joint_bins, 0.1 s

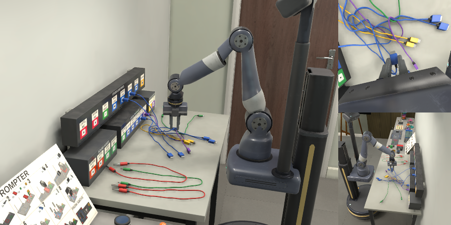R joints -5 22 101 -9 57 86, 438 4 96, 2 -13 -99, -97 -23 1, 19. Torso joints 422. Base. Camera 92 1609 758, 21 -92 -34, -97 -24 3

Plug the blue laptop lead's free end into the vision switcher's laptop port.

126 132 124 126 123 102 0 128 128 128 128
